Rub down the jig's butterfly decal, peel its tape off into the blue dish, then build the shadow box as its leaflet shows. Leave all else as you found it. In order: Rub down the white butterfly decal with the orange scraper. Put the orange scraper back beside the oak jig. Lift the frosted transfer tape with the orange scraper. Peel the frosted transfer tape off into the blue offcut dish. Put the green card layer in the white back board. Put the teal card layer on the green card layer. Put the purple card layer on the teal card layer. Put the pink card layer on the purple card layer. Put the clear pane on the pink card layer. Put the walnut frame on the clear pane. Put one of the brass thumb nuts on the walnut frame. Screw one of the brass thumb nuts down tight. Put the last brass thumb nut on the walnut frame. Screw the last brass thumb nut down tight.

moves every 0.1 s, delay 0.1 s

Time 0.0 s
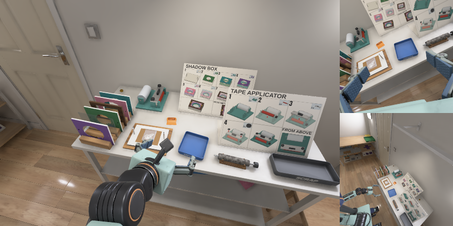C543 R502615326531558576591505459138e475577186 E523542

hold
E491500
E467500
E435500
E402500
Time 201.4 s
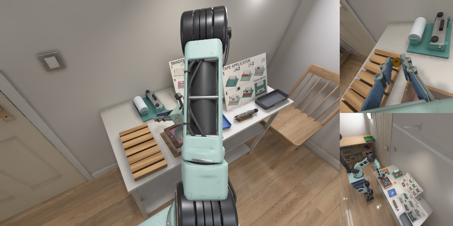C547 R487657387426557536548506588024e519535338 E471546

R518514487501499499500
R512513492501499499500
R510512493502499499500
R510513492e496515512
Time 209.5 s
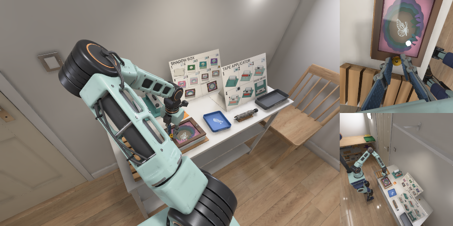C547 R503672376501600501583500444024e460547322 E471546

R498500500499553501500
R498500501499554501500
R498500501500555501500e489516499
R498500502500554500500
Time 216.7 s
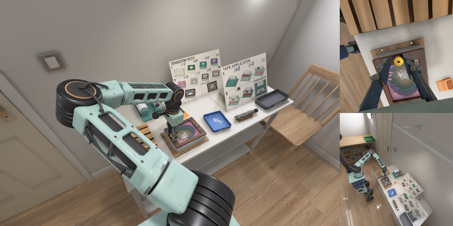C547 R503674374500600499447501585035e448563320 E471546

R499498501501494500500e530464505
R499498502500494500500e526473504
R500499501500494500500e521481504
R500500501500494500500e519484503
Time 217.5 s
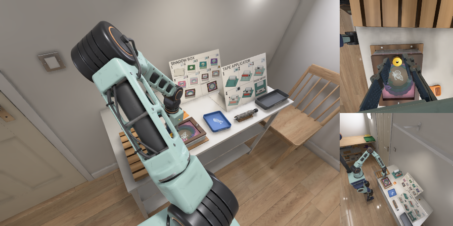C547 R502673375500600500431500573035e470539324 E471546

R501500499499473500500e558473510
R502499500500466500477e563477510
R500498502501475500500e543487506
R499499501500489501500
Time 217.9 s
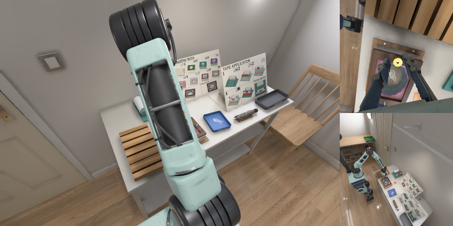C547 R502673374500600500410500544035e491530328 E471546

hold
hold
hold
R500500499500501500500
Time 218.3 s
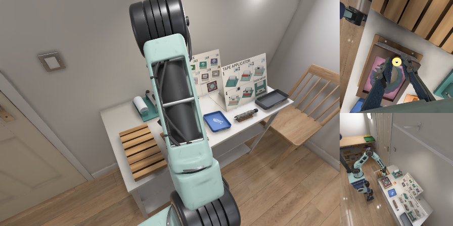C547 R502672375500600500406500535024e496529328 E471546

R500500499500517500500
R500500500500539500500
R500500500500552500500
R500500499500555500500
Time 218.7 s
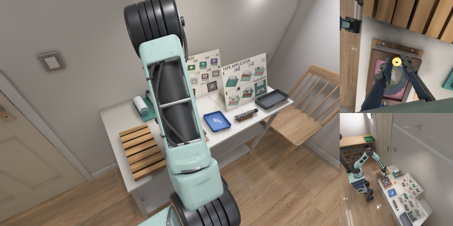C547 R502672375500600500420500560024e493529328 E471546

R501500499500556499500
R501500499500556499500
R501500499500555500500
R501500499499556500500
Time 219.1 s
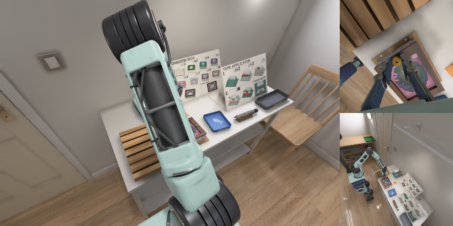C547 R502673375500600500490500600024e484532326 E471546

R501500498499555499500
R501500498499556499500
R501500497499555500500
R500500496499556500500
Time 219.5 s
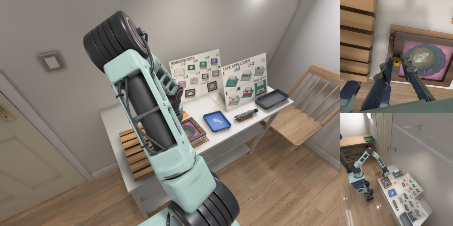C547 R502673376500600501568500574024e475537325 E471546

R499500496499556500500
R498500496498555500500e477517495
R498500496498555500500e477518495
R497500496499556500500e480517496
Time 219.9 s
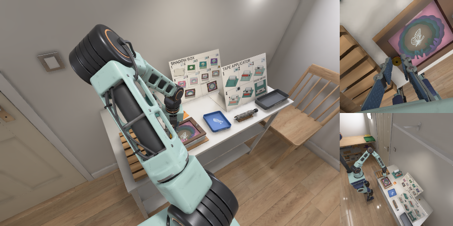C547 R503672376500600501600500499024e466542323 E471546

R497500497499556500500e482515496
R496500497499556501500
R496500498499555501500
R495500498499556501500
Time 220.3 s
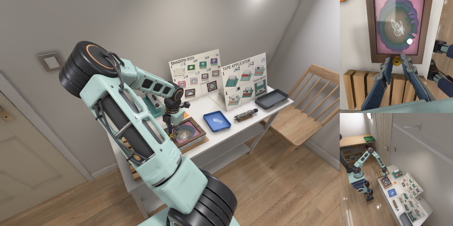C547 R503673376501600501566500425024e459549322 E471546

R495500499499556501500e486516497
R494500500499555501500e487516497
R494500501500555501500e490514498
R495500501500556501500e490513498
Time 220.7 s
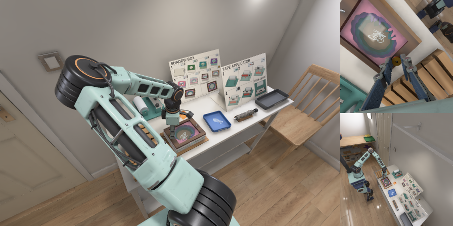C547 R503673375501600500488500401024e453555321 E471546

R496500502501556501500e491513498
R496500503501556501500e493512498
R496500504501556501500e494512499
R497500504501556501500e494513500
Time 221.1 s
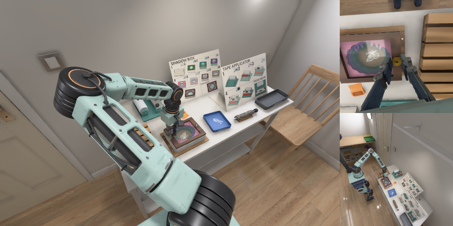C547 R503673375501600499418500442024e449561320 E471546

R498500504501556500500
R499500503501556500500
R499500504501544500500
R500500503501525500500
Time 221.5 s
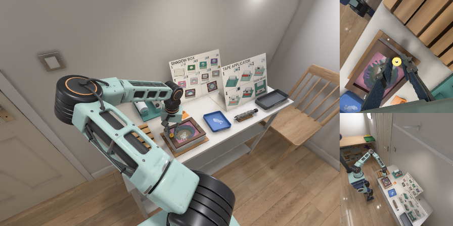C547 R503673375500600499403500523024e447566320 E471546

R501500503501515500500
R501500503501513499500
R501500503501513499500
R501500503501513499500e497506499
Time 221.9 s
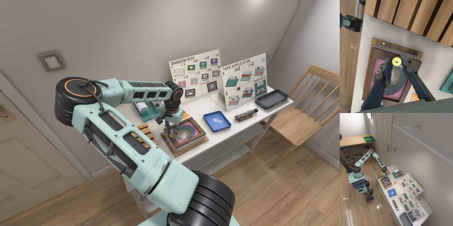C547 R502673375500600499414500550024e446566320 E471546

R502500503501513499500
R503501502500513499500e494515499
R503501502500512499500e482551495
R502501502501507499500e482555493
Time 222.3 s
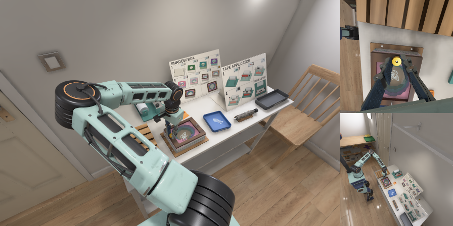C547 R502673375499600499425500566024e445570320 E471546

hold
Re497510498
hold
hold
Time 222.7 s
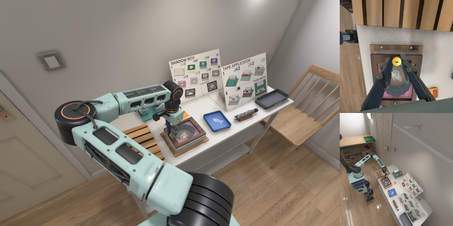C547 R502672376499600500429500570024e440583318 E471546

R501501502500501499511
hold
hold
hold
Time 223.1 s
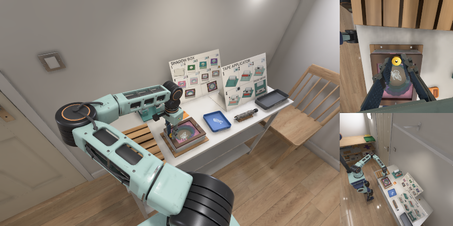C547 R502673376500600499429500571032e440584318 E471546

R500500500501499500500
R500500500501483500500
R500499500500461500500e501499501
R500499500500449500500
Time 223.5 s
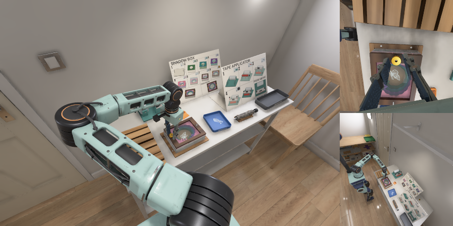C547 R502673376500600500422500563035e440584317 E471546

R500500500500446500500e501496500
R500500499500446500500e501500501
R500500500500446500500
R500500500500445500500e501495500
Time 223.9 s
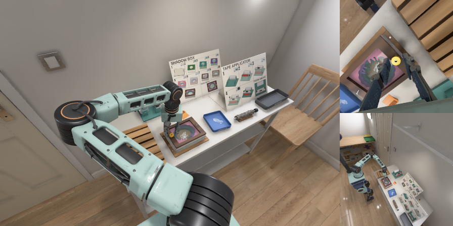C547 R502673376500600500401500487035e440583317 E471546

R500500499500444500500e501497500
R500500499500444500500
R500500500500445500500e501498501
R500500500500445500500
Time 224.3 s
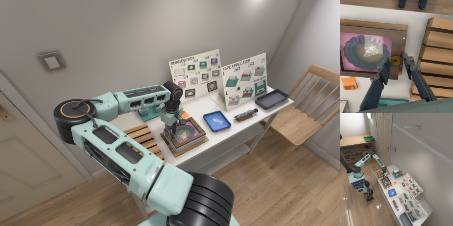C547 R502673376500600500444500417035e441581318 E471546

R500500500500444500500e501496500
R500500499500445500500e501497500
R500500500500446500500
R499500500500446500500e501495500
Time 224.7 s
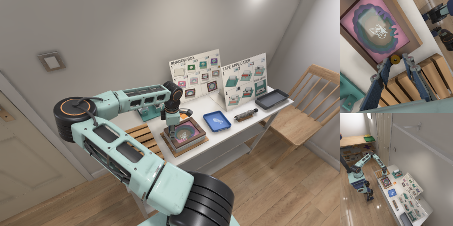C547 R502673375500600500524500403035e441579318 E471546

R500500500500444500500e501496500
R500500499500444501500e501495500
R500500499500444501500
R500500500500445500500e501495500
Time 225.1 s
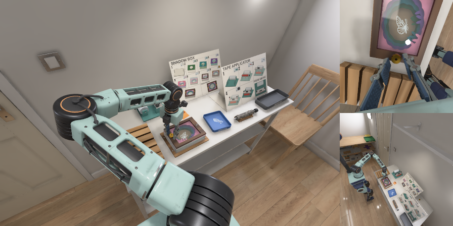C547 R502673375500600500588500453035e442577318 E471546

R500499500501446500500
R499499500501444500500e501494499
R500500499500445500500
R500500500500446500500e502495501
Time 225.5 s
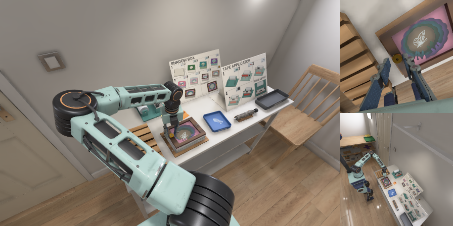C547 R502673375500600500594500535035e443574318 E471546

R500500500500446500500
R500500500500445500500e503493501
R500500500500445500500e503494501
R500500500500445500500
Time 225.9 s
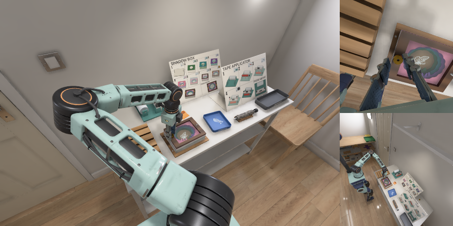C547 R502673375500600500537500593035e444571318 E471546

R499500499500445500500e504492501
R500500500500458501500
R500500500500475500500
R501500500500485500500
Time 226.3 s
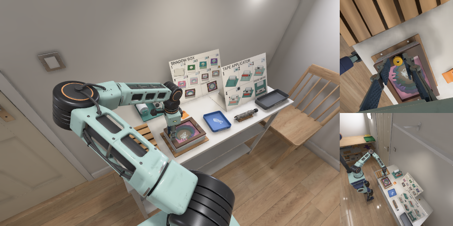C547 R502673375500600500463500593035e445568319 E471546

R502501498499488500500e518469506
R502501498500488500500e541440511
R500499501501488500500e551437510
R499498501500488500500e547454509
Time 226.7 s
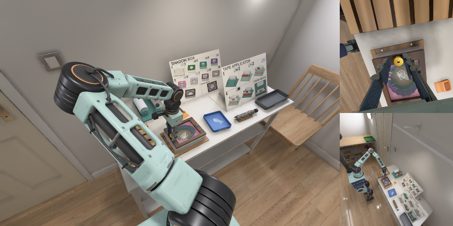C547 R503673374500600500444500583035e455554321 E471546

R499498501500488500500e540468507
R501499500500485500500e541472507
R502500499500476500500e555471510
R501500499500468500500e564473511
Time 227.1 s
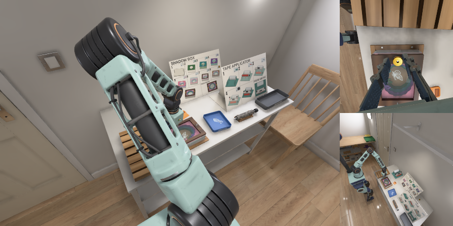C547 R502673374500600500428500569035e474537325 E471546

R500499501500468500477e556482508
R499499501500481500500
hold
R501500499499499500500
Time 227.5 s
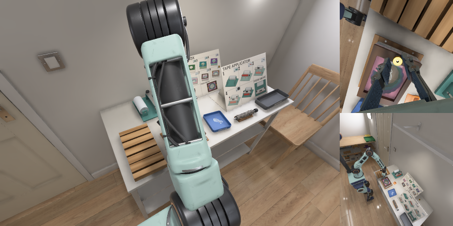C547 R502673375500600501406500535027e494529328 E471546

hold
hold
R501500498500506500500
R501500498500526500500
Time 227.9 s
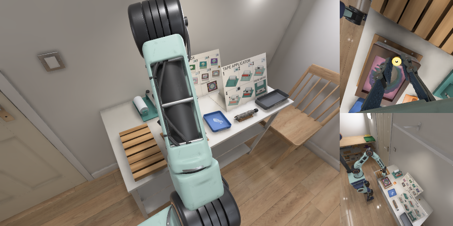C547 R502673375500600500406500534024e495529328 E471546

R501500499500546500500
R501500499500555500500
R501499499500555500500
R501499499500556500500
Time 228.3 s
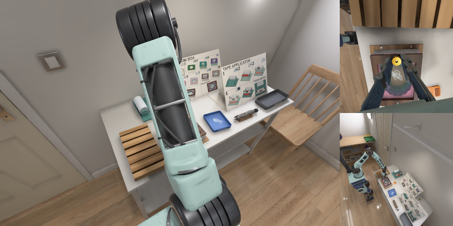C547 R502673375500600500439499579024e489530327 E471546

R501499499500556499500
R501499499499556499500
R501499499499556500500
R501499498499556500500
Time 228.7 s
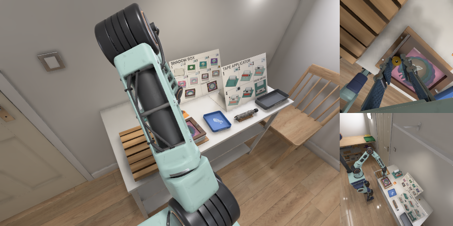C547 R502673375500600500519500598024e481534326 E471546

R500499498499555499500
R500499498499555499500
R499499497499555500500
R499499497499555500500
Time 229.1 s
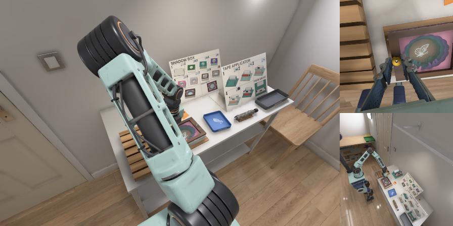C547 R502673375500600500586500551024e472538324 E471546

R498499497499555500500
R497499497499555500500
R497499497499555500500
R496499497499555500500
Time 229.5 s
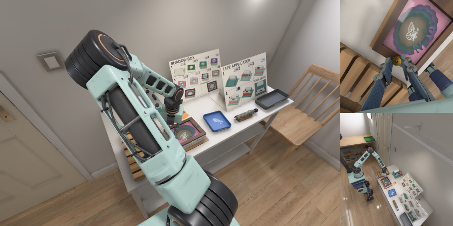C547 R503673376500600501596500471024e464544323 E471546

R496499498499557501500
R495499498499556501500
R495499499499556501500e483517496
R494499499499556501500e484518496
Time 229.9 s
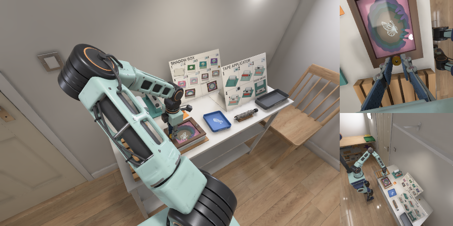C547 R503673375501600501542500409024e457550322 E471546

R494499500499556501500
R494499500500555501500
R494499501500555501500
R494499502500554501500
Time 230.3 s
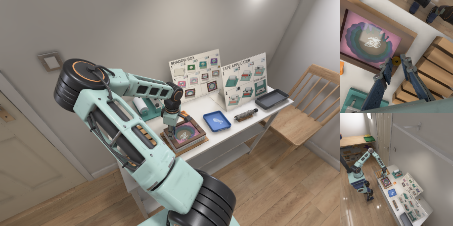C547 R503673375501600500460500409024e452557321 E471546

R494499502501556501500e491514497
R495499503501556501500e490515497
R495499503501554501500
R496499503501555501500
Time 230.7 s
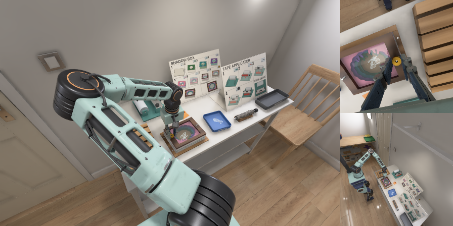C547 R503673375501600499405500468024e448562320 E471546

R496499504501551500500
R496499504501535500500
R497499503501519500500
R497499503501511500500e496504497
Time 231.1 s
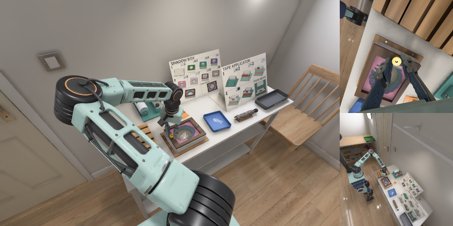C547 R503673375500600499407501537024e447565320 E471546

R497499503501510500500
R498499503501510500500
R498499503501510500500
R498499503501510500500
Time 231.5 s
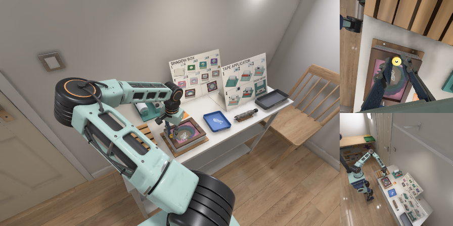C547 R502673375500600499414501552024e446567320 E471546

R498499503501510500500
R498500503501510500500e496506498
R500501501500510500500e485535495
R499500502501509500500e477569491
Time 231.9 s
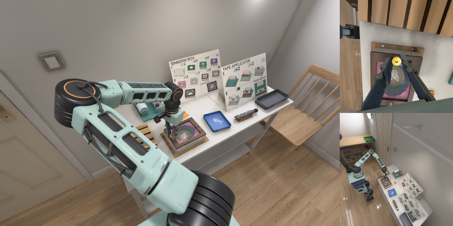C547 R502673375500600499423500564024e446568320 E471546

R497500502501506499500e482558490
hold
hold
R498500502500499500511
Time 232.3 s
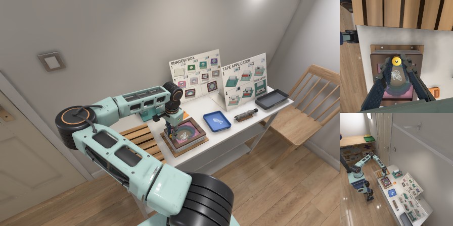C547 R502673375500600500430500571024e439587317 E471546

hold
hold
hold
R499499500501498500500
